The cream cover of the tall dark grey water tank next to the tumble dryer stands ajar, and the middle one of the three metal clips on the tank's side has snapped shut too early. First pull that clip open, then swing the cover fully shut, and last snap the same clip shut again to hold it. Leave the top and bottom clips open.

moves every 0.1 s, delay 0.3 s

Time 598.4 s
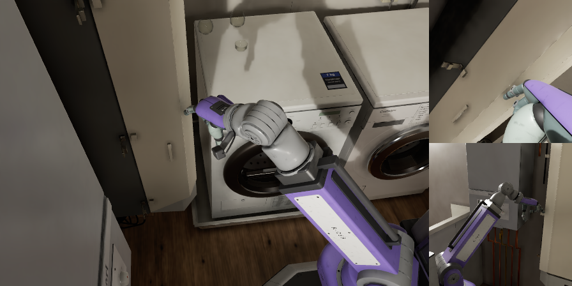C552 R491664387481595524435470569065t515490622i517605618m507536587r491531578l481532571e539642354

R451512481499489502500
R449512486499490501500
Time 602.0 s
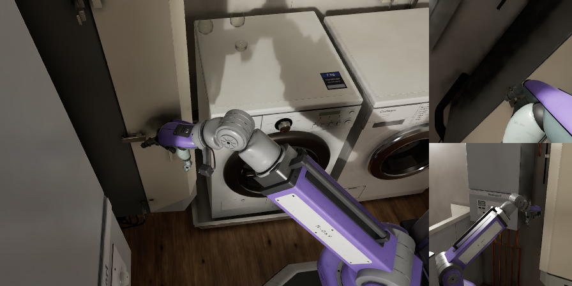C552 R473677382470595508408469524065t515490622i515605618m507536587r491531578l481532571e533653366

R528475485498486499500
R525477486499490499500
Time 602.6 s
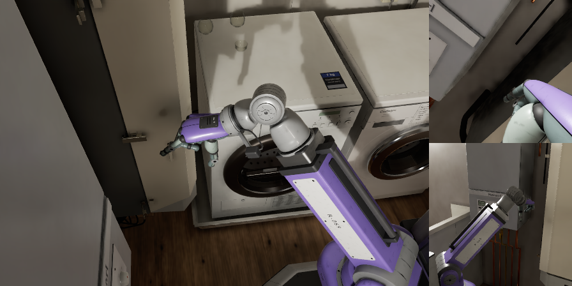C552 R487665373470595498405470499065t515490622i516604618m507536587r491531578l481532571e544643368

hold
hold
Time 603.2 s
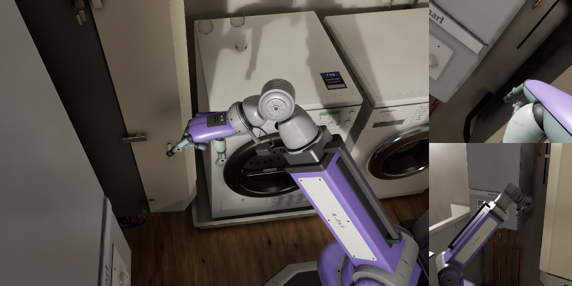C552 R489663372471596497404470499065t515490622i516604618m507536587r491531578l481532571e545642368

hold
hold
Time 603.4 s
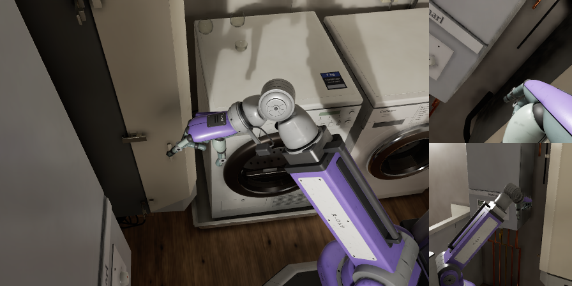C552 R489663372471596497404470499065t515490622i516604618m507536587r491531578l481532571e545642368

hold
hold
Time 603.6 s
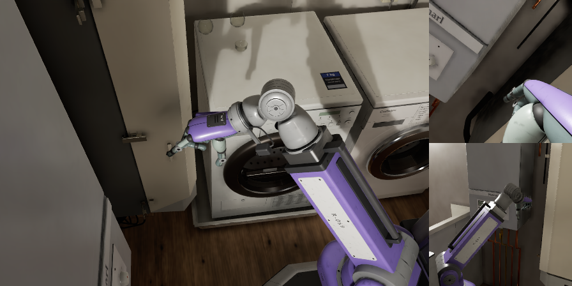C552 R489663372471596497404471499065t515490622i516604618m507536587r491531578l481532571e545642368

hold
hold
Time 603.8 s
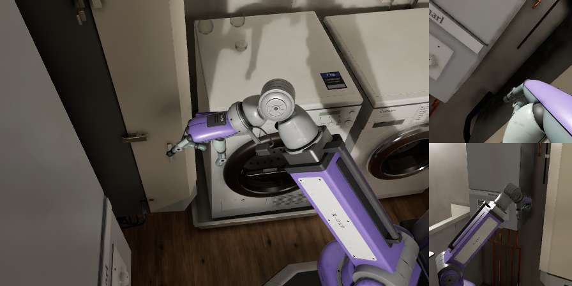C552 R489663372471596497404471499065t515490622i516604618m507536587r491531578l481532571e545642368

done
